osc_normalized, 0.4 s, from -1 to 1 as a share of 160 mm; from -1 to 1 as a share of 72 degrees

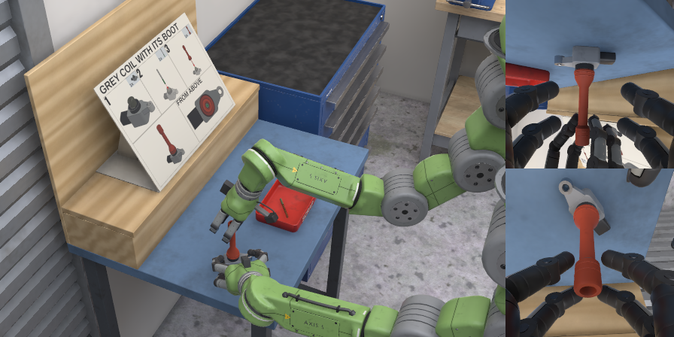R 627 -163 121, 37 -7 -92, 24 97 2, 23, tips 18 -21 146, 18 18 147, -18 14 145, -18 -14 145. L 580 -82 94, 40 -77 -50, 89 46 0, 55, tips 19 35 147, 18 -36 146, -18 -35 146, -18 35 146. Camera 315 924 1241, 17 -75 -64, -98 -22 0

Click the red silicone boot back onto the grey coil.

[-0.023, 0.002, 0.053, 0.000, 0.000, 0.000, 0.35, 0.000, -0.046, 0.002, 0.000, 0.060, 0.002, 0.000, 0.077, 0.001, 0.000, -0.074, 0.001, -0.016, 0.032, 0.023, 0.000, 0.000, 0.000, -0.09, 0.005, 0.048, -0.001, 0.000, -0.040, -0.002, 0.000, -0.045, -0.001, 0.000, 0.044, -0.001]
